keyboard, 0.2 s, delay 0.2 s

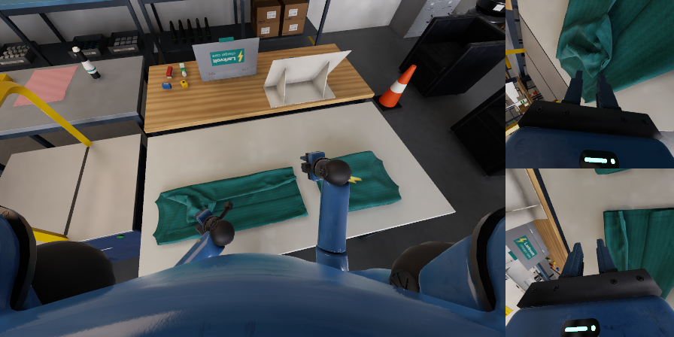R 207 647 402, -13 77 63, 15 64 -75, 28. L -206 768 217, -51 75 41, 48 65 -58, 28. Base. Head 0 60. Camera 873, 0 87 50, 100 0 0

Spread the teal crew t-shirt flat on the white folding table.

L> a8 f5 w2 k2 q1 l5 z32
